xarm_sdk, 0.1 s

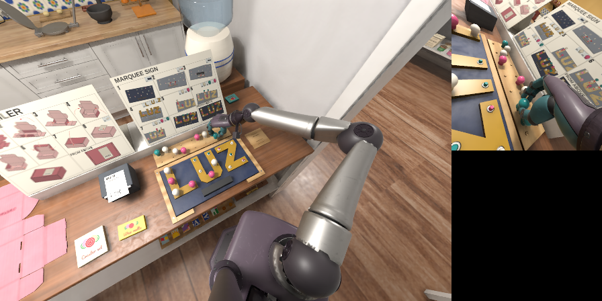R 422 445 55, -4 20 -98, -17 96 21, 19, tips 15 29 124, 24 63 125, 6 63 125, -10 40 59, -21 40 54. Base. Camera 4 185 718, 46 23 -86, 44 -90 0
arm.set_servo_cartesian([422.1, 445.2, 55.1, 168.0, 0.0, -169.8])
arm.set_gripper_position(165)
arm.move_thumb(14.5, 29.2, 123.9)
arm.move_index(23.5, 62.8, 125.5)
arm.move_middle(5.6, 62.6, 125.0)
arm.move_ring(-9.6, 40.2, 59.2)
arm.move_little(-21.1, 40.1, 53.6)
base.move(0.0, 0.0, 0.0)

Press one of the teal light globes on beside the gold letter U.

arm.set_servo_cartesian([378.5, 437.8, 69.5, 166.7, 0.0, -170.1])
arm.set_gripper_position(31)
arm.move_thumb(16.5, 50.6, 116.9)
arm.move_index(21.6, 51.0, 121.7)
arm.move_middle(5.6, 53.1, 121.0)
arm.move_ring(-9.6, 40.7, 57.4)
arm.move_little(-21.0, 40.7, 52.3)
base.move(-0.1, 0.1, 0.0)
